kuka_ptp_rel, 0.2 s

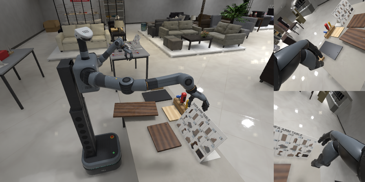R joints 75 58 -58 41 69 -62 22, 756 -532 1192, -1 -2 -100, 92 -39 -1, 72, tips 17 2 124, 28 91 125, 6 91 124, -17 91 121. L joints 3 55 29 125 76 -97 -3, 468 400 1201, -2 0 -100, -90 43 1, 11, tips 17 -33 124, 25 -60 125, 6 -61 125, -14 -60 121. Torso joints 777. Base. Camera 218 -1144 1799, 18 81 -56, 97 -23 -1

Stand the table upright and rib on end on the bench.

R: PTP_REL {A1 1.15, A2 -2.20, A3 -0.46, A4 -3.97, A5 0.31, A6 0.51, A7 -1.74}
L: PTP_REL {A1 0.55, A2 0.29, A3 -0.93, A4 -0.66, A5 -0.28, A6 0.30, A7 0.02}
L: GRIP(11.6)
SET_base({forward -0.5, left 0.0, turn_left 0.18})
